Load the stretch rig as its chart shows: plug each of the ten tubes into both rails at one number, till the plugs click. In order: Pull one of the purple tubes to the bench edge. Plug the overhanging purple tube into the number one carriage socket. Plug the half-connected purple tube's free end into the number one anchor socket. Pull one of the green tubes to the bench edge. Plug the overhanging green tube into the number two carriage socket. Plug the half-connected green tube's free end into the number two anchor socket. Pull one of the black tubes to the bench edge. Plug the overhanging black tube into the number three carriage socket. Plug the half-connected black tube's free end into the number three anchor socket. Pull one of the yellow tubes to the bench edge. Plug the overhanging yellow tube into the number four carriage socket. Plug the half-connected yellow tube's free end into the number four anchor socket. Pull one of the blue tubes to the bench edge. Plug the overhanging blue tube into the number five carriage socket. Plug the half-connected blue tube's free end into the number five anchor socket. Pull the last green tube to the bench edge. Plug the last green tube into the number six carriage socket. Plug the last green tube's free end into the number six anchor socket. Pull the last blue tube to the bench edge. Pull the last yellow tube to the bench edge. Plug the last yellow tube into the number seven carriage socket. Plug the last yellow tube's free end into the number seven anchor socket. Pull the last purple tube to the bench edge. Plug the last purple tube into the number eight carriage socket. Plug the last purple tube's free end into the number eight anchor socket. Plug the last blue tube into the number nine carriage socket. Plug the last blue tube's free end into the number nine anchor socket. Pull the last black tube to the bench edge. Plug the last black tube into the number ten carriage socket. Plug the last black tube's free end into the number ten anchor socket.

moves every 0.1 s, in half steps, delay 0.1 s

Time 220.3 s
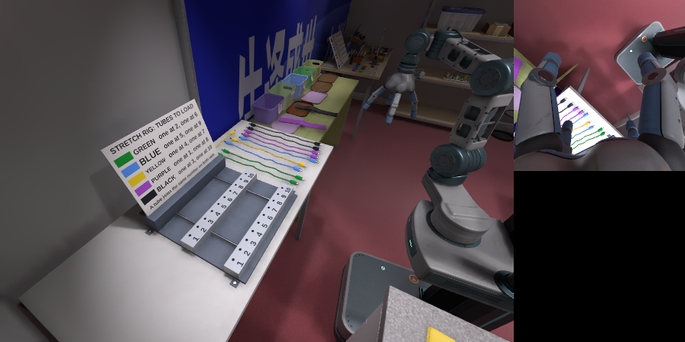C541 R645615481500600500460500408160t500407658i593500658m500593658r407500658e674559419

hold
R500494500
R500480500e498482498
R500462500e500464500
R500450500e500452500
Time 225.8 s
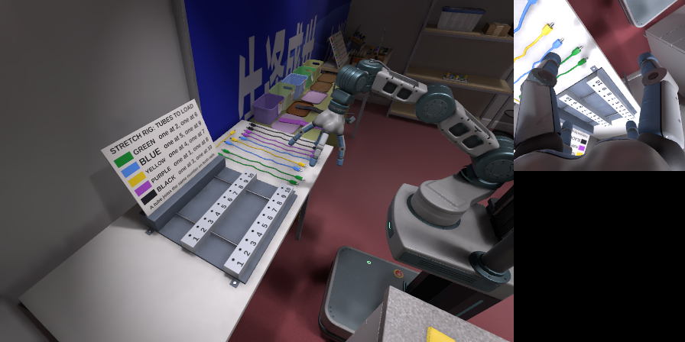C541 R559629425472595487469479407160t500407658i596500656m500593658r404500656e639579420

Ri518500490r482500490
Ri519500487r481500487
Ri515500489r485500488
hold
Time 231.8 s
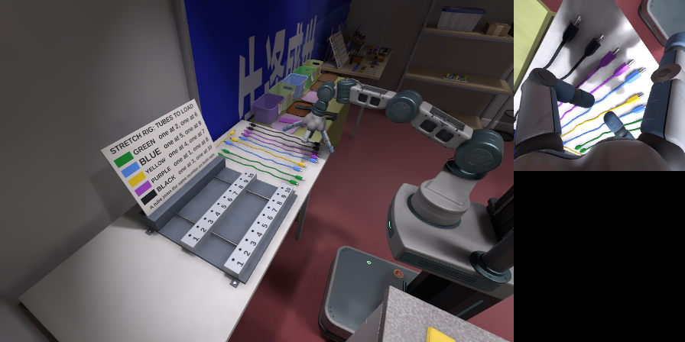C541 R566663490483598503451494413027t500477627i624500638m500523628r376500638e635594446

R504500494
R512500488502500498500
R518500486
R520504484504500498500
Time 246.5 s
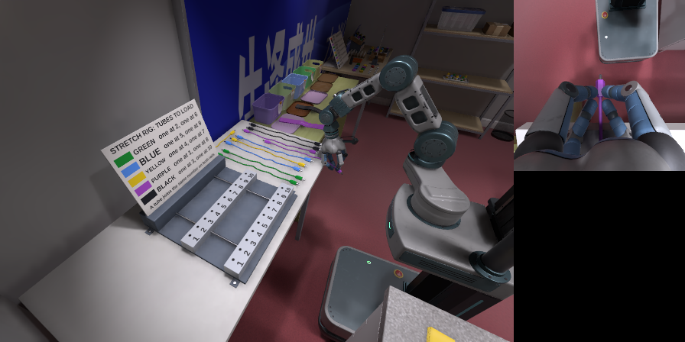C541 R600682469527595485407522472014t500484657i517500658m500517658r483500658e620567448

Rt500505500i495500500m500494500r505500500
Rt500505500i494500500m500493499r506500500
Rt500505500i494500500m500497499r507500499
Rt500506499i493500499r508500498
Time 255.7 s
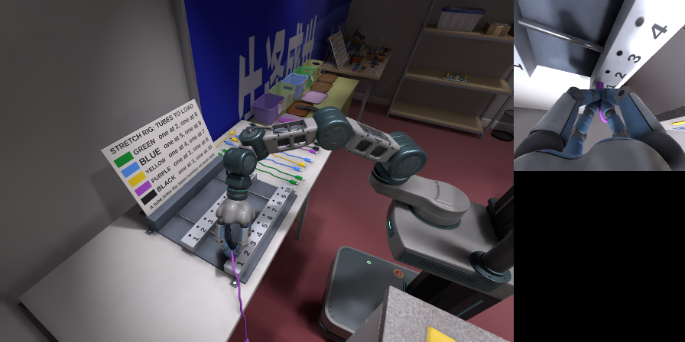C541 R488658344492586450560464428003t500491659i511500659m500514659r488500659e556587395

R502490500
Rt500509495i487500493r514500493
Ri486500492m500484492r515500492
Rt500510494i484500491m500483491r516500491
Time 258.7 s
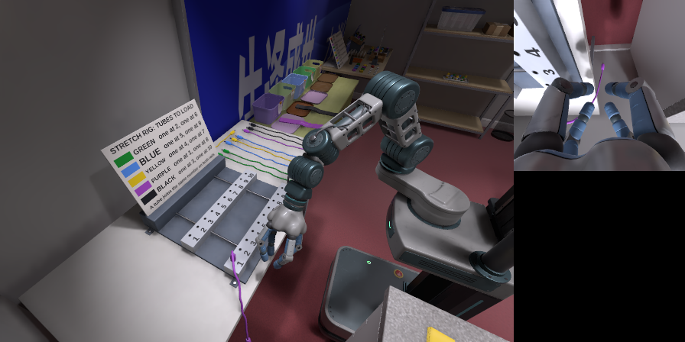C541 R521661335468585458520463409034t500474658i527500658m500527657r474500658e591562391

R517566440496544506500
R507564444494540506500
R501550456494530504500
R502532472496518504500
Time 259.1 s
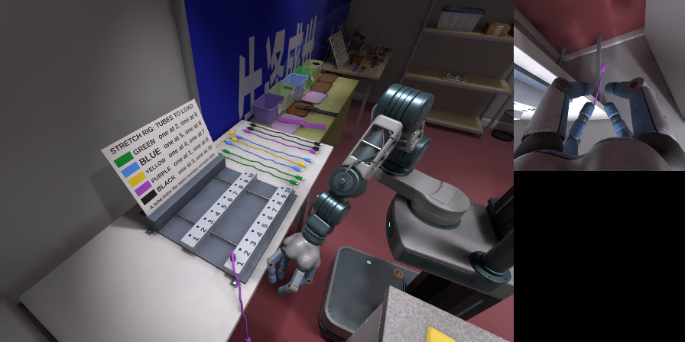C541 R523672325454582466497460408034t500474658i527500658m500527657r474500658e590566379

R500514486
R500504494500502500500
hold
hold
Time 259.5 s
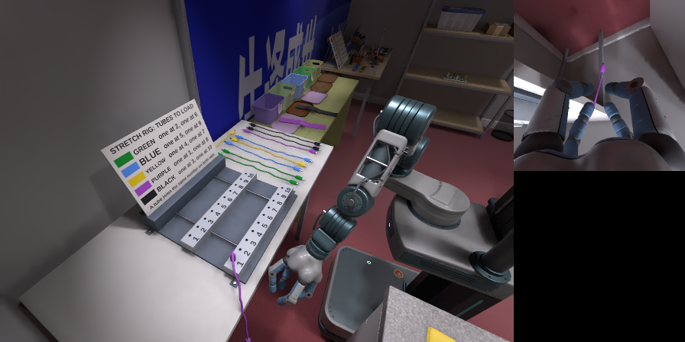C541 R523676321450581468490458410034t500474658i527500658m500527657r474500658e590569373

R496508494500506500500
R492518488502514498500
R484532474502524498500
R475544464502534498500
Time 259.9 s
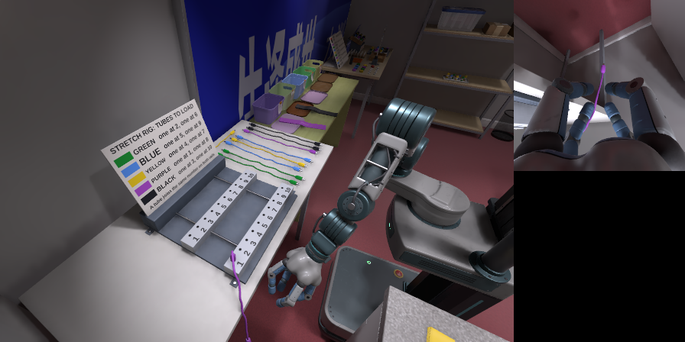C541 R522678320449581471485459410034t500474658i527500658m500527657r474500658e589570370

R471552456502540498500
R469554457502544500500
R471556456500544504500
R471556456500544506500e486580412
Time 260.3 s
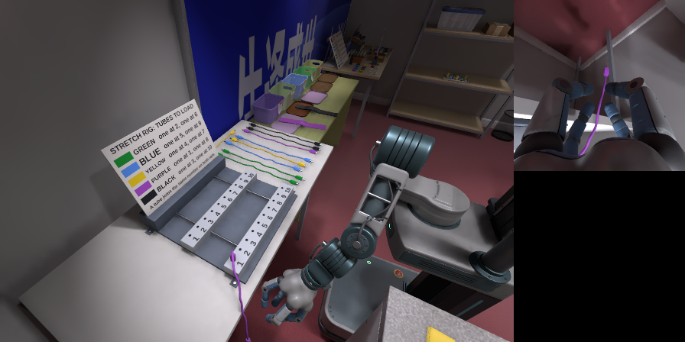C541 R516690311444582488458460419034t500474658i527500658m500527657r474500658e583584350

R471554456500542506500
R471550460500538508500
R479538468500528508500
R488524480500518506500
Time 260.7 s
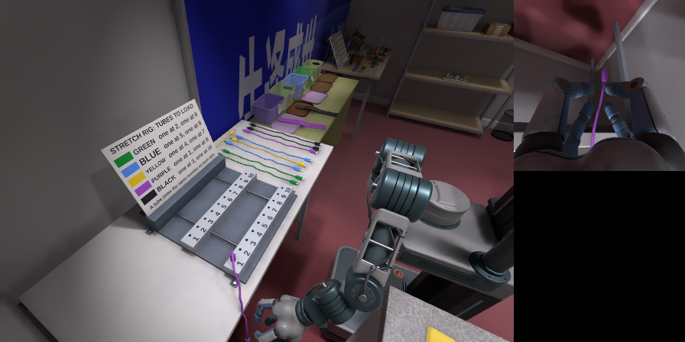C541 R510700304441580503440458432034t500474658i527500658m500527657r474500658e581596337

R494510492498510504500
hold
hold
hold
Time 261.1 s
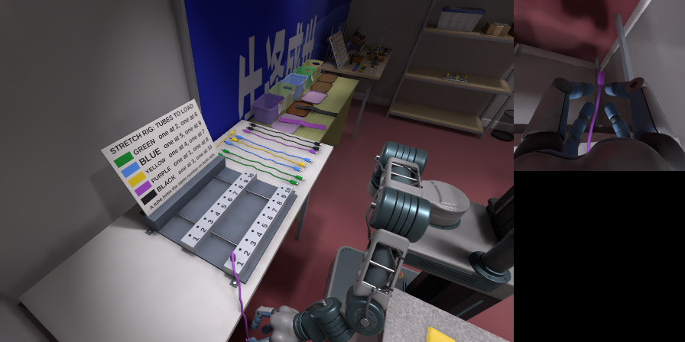C541 R508703302439579508435456438034t500474658i527500658m500527657r474500658e581602332

hold
R492512500
R482524500
R474532502
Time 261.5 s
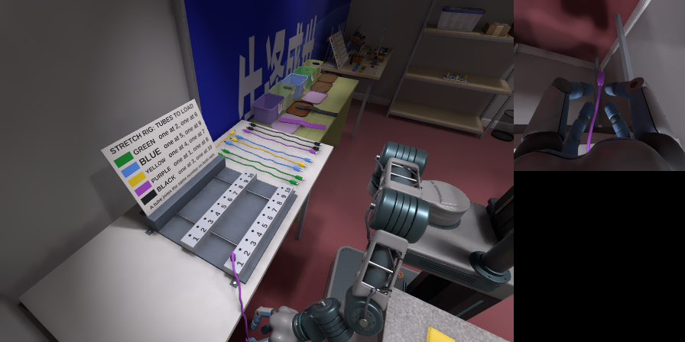C541 R507704302439579508435456438034t500474658i527500658m500527657r474500658e580602332

R472532502
R472534502
R476532502
R486520502
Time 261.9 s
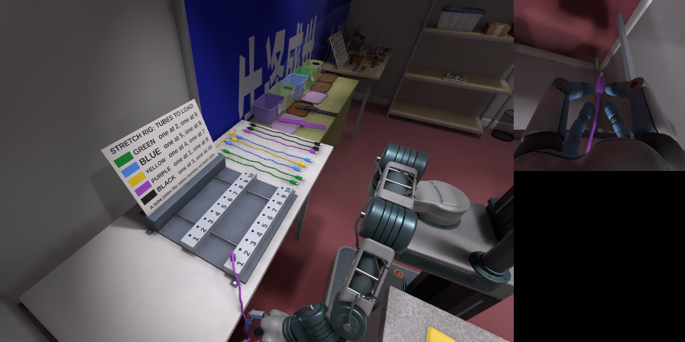C541 R501712302439579508435456438034t500474658i527500658m500527657r474500658e575611330

R496506502
hold
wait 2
Rt500505500i494500500m500496500r505500500
hold
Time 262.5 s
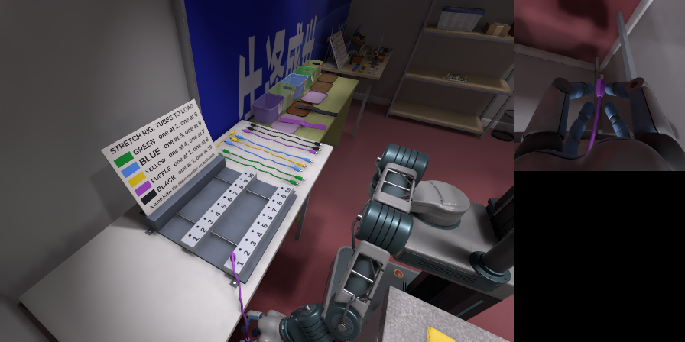C541 R501713302439579508435456438034t500474658i527500658m500526657r474500658e575611330

Rt500506500i494500500m500495500r505500500
Rt500506500i494500500m500495500r505500500
Rt500506500i494500500m500495500r505500500
Rt500506500i494500500m500495500r505500500
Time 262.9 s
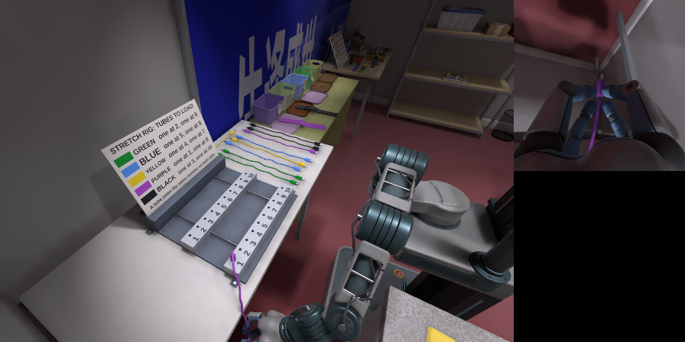C541 R500713302439579508435456438018t500483658i518500658m500520657r481500658e575611330

Rt500506500i494500500m500495500r505500500
Rt500506500i494500500m500495500r505500500
Rt500506499i494500499m500495500r506500499
Rt500506499i493500499m500495500r506500499
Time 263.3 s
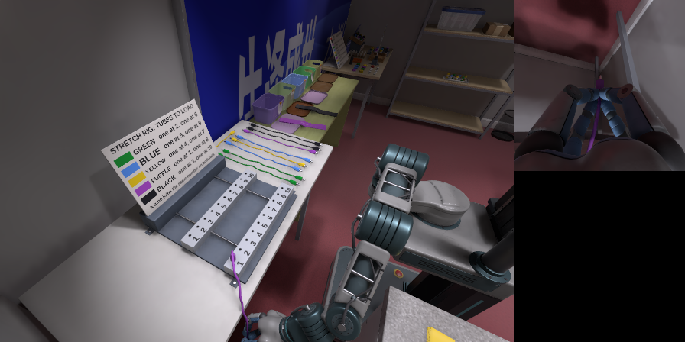C541 R500713302439579508435456438008t500489658i513500658m500515658r485500658e575611330

Rt500506499i499500499m500494500r507500499
Rt500507499m500494499r507500499
Rt500508499m500498499r509500499
Rt500507498i497500498m500496498r506500497
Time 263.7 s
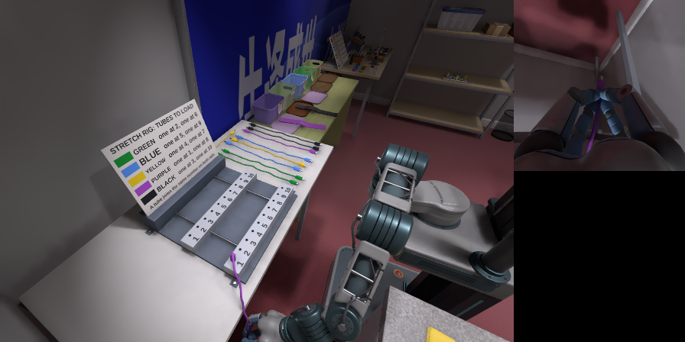C541 R500713302439579508435456438004t500491660i513500659m500514659r486500660e575611330

Rt500512494i484500493m500483492r518500491
Rt500519488i473500485m500471484r529500482
Rt500524483i467500478m500465477r536500475
hold
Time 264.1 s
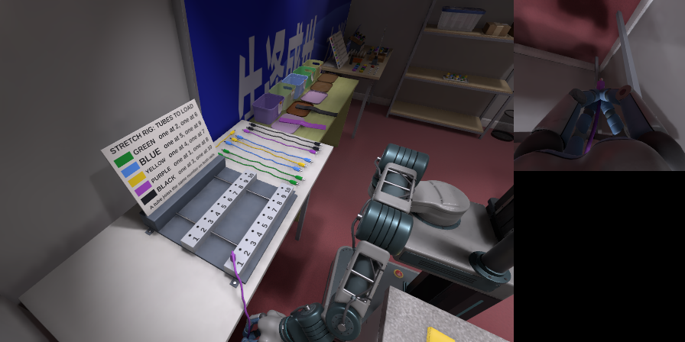C541 R500713302439579508435456438002t500492660i510500658m500513659r487500660e575611330

Rt500524484
hold
hold
R508490500
R518480500
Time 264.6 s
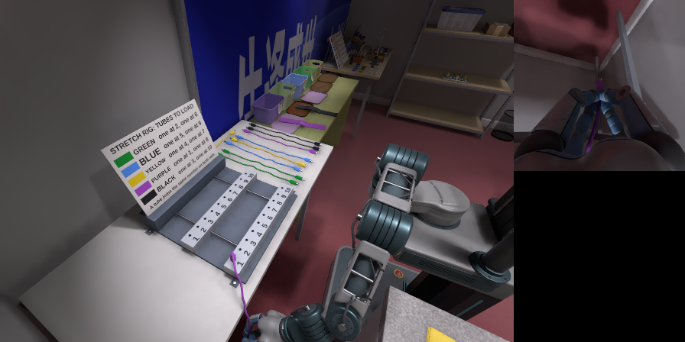C541 R500713302439579508435456438001t500493659i510500658m500513659r487500660e575611330

R536462497
R550446499
R554428509502496498500
R552416521502492496500
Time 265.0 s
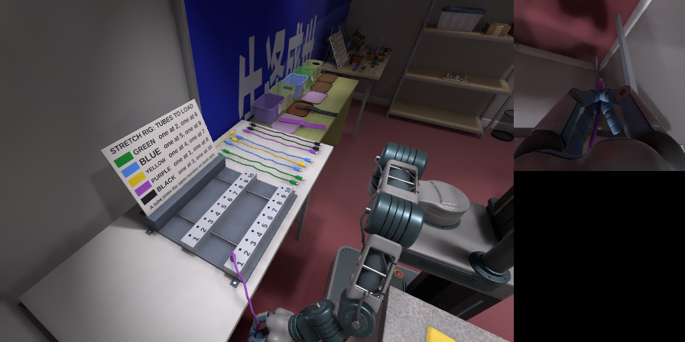C541 R509704302439579507436456437001t500493659i510500658m500513659r487500660e582599333

R547404541502486494500e537404569
R543392557502480492500
R537380573502474490500
R533376581502470490500
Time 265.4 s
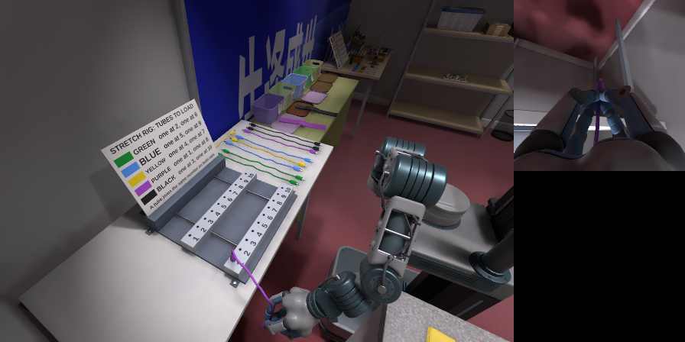C541 R518686309441581502441458431001t500493659i510500658m500513659r487500660e587584345

R523380584502470492500
R509386584500472492500
R483396582500478494500
R457408583502484496500
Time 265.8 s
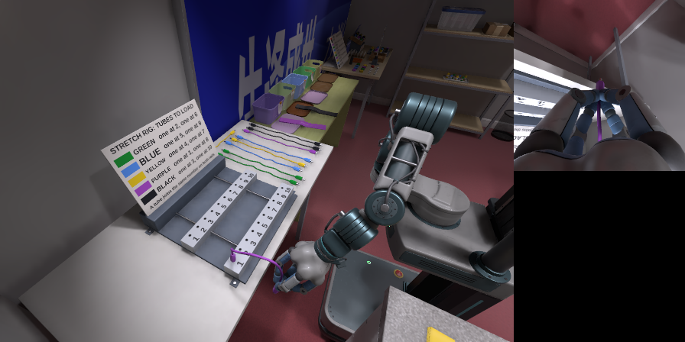C541 R523662325446583490455461420001t500493659i510500658m500513659r488500660e596562371

R425424583502490496500
R401436580
R387450574
R381464566500500498500
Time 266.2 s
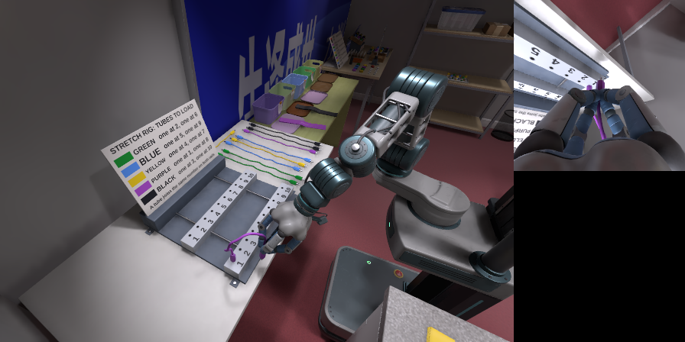C541 R509645342449585486460463416001t500493659i510500658m500513659r488500660e596557386

R379480558500500498500e428538511
R377494554500500498500
R379508546500500496500
R377516538500500496500
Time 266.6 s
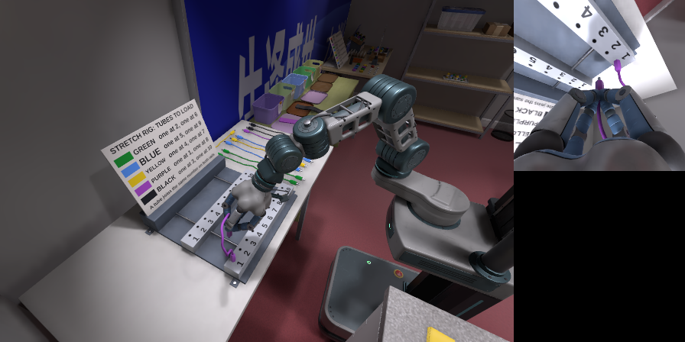C541 R485640355451586487460464416001t500493659i510500658m500513659r488500660e581564389

R381522534502500496500
R393526532502500498500
R426536521
R462542511
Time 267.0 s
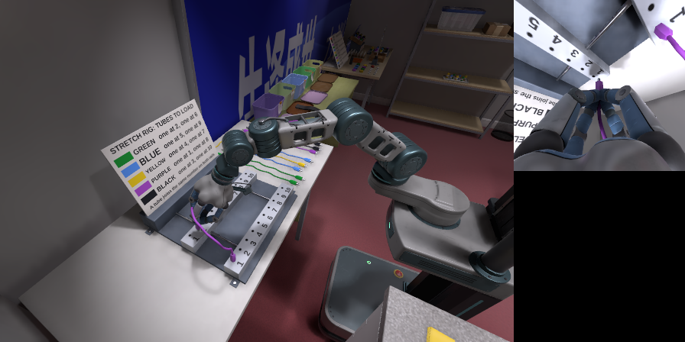C541 R460644362455588488459467415001t500493659i510500658m500513659r488500660e560579386

R488526504500502502500
hold
R500502498
hold
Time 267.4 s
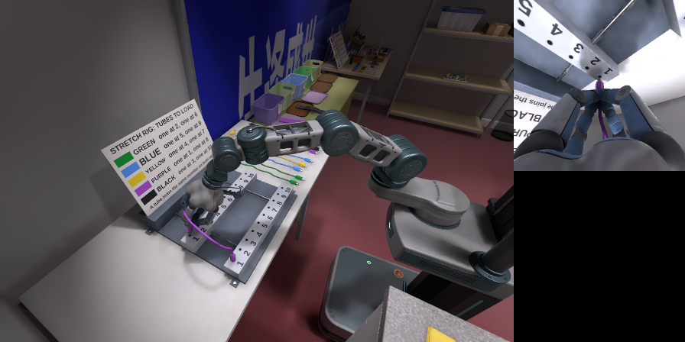C541 R455650364454588488458467415001t500493659i510500658m500513659r488500660e556584385

R500500500
R498502500
R496510498
R494518498
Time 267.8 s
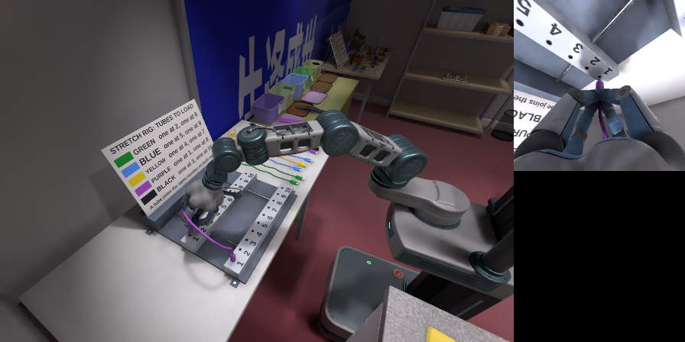C541 R455651364454588488458467415001t500493659i510500658m500513659r488500660e555585385

R490516496
R488514498
R492516498
R496520500
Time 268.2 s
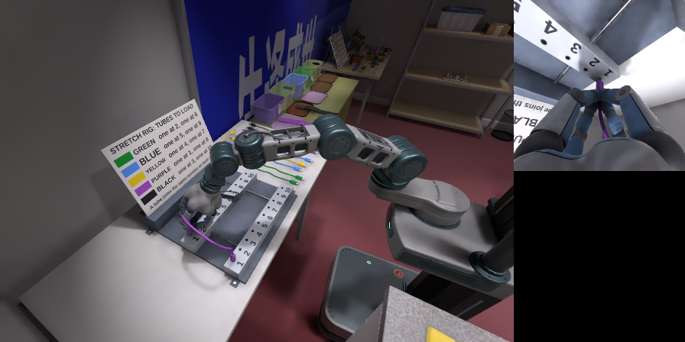C541 R453654363454588488458467415001t500493659i510500658m500513659r488500660e554588384

R498528500
R498536500
R500538500t500522486i471500481m500467479r533500478
R502542500t500518489i476500485m500473484r527500483
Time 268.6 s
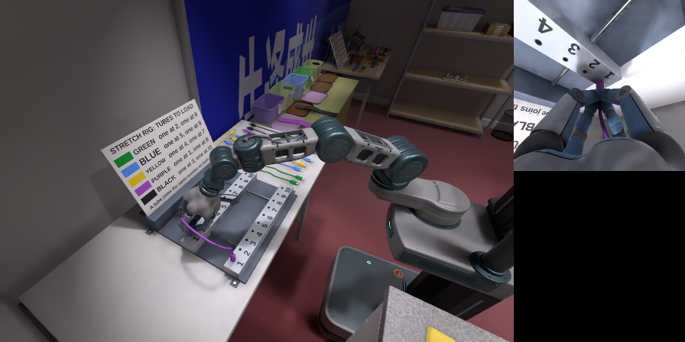C541 R452657363453587488459466416001t500493659i510500658m500513659r488500660e553589384

R502538500t500514492i482500490m500479489r522500488
Rt500510495i488500494m500485493r516500492
Rt500509496i490500495m500487494r514500493
hold
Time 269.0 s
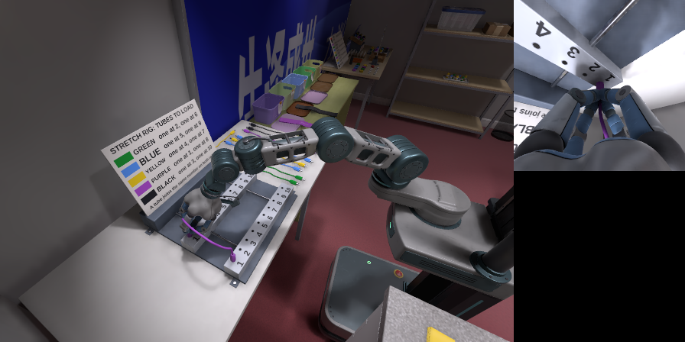C541 R453658363452587488459466416002t500492659i511500658m500514659r487500660e553589384

Rr514500493
R500522498
R500512498
R500500498
R500490500
R500490500
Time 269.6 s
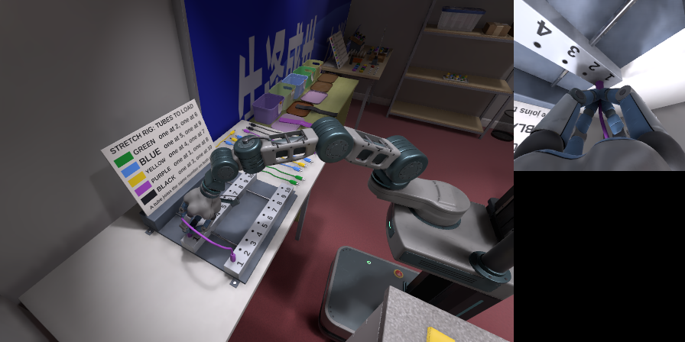C541 R453657363453588488459466416003t500492660i511500659m500513659r487500660e553589384

Rm500486493
Rt500511494i487500494m500485493r516500492
Ri486500493m500483492r517500491
Rt500512493i485500492m500482491r518500490
Rm500483491
Rt500502496i494500495m500492494r509500493
Rt500490498i508500498m500505497r495500496
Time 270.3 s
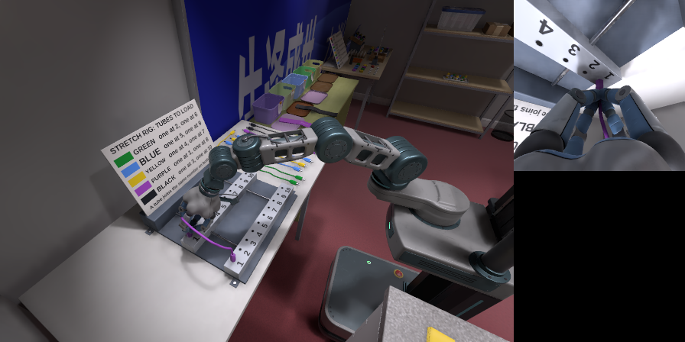C541 R453656363455588488458467415002t500492659i511500659m500513659r487500660e553589384

Rt500483499i515500499m500512498r487500497
Rt500484500i514500500m500513499r486500498
Rm500512500r490500500
Rm500508500r496500501
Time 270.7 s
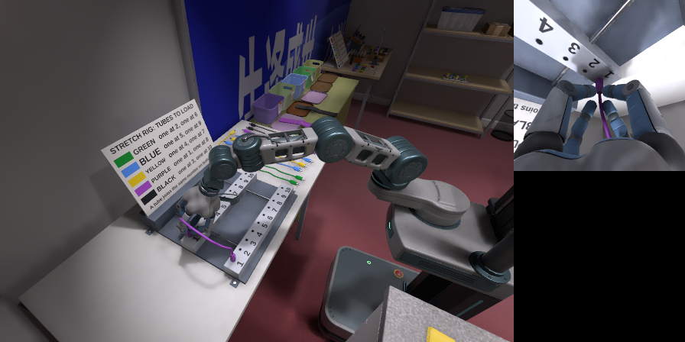C541 R453656363454588488458467415030t500476658i524500657m500524657r475500657e553589384

Rm500505500
hold
hold
R504496502m500500501
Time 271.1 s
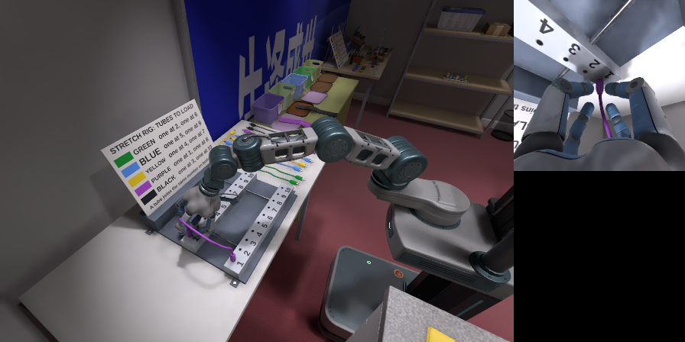C541 R453656363454588488458467415037t500474658i526500657m500530657r473500658e553589384

R516482512m500499500
R526466520m500498500e524470524
R534458525m500498500
R542456521498498502500m500498500
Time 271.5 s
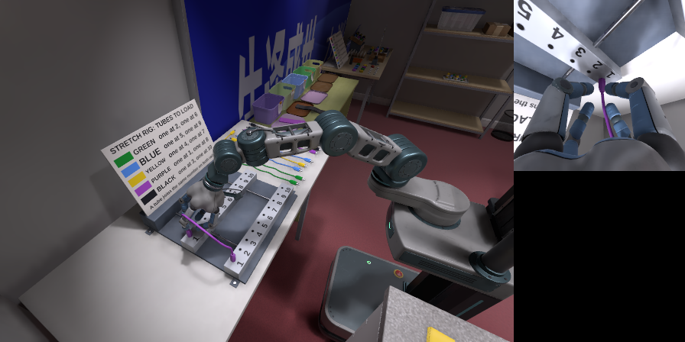C541 R457651367454588488458467415037t500474658i526500657m500529658r473500658e557583387

R562448519496496504500m500497500
R582438515496494508500m500498500
R600432512496492510500
R608432508496492510500
